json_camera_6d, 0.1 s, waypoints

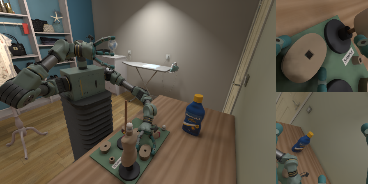R -138 -207 694, 98 2 21, 20 21 -96, 142, tips 0 -82 147, 71 41 147, -71 41 147. L 20 327 744, -25 86 -45, -36 -52 -78, 97, tips 0 69 147, 58 -34 147, -28 -16 147. Base. Camera 647, 3 -92 -40
{"right": {"position": [-0.138, -0.207, 0.694], "rotation": [0.061, -0.978, -0.202, 0.199, 0.210, -0.957], "gripper": 0.142, "thumb": [0.000, -0.082, 0.147], "index": [0.071, 0.041, 0.147], "middle": [-0.071, 0.041, 0.147]}, "left": {"position": [0.020, 0.327, 0.744], "rotation": [0.899, 0.026, -0.437, -0.363, -0.516, -0.776], "gripper": 0.097, "thumb": [0.000, 0.069, 0.147], "index": [0.058, -0.034, 0.147], "middle": [-0.028, -0.016, 0.147]}, "base": [0.000, 0.000, 0.000]}

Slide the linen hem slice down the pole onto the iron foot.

{"right": {"position": [-0.138, -0.207, 0.694], "rotation": [0.060, -0.978, -0.201, 0.199, 0.209, -0.957], "gripper": 0.142, "thumb": [0.000, -0.082, 0.147], "index": [0.071, 0.041, 0.147], "middle": [-0.071, 0.041, 0.147]}, "left": {"position": [0.020, 0.327, 0.744], "rotation": [0.905, 0.029, -0.425, -0.352, -0.510, -0.785], "gripper": 0.096, "thumb": [0.000, 0.069, 0.147], "index": [0.055, -0.032, 0.147], "middle": [-0.026, -0.015, 0.147]}, "base": [0.000, -0.001, 0.000]}
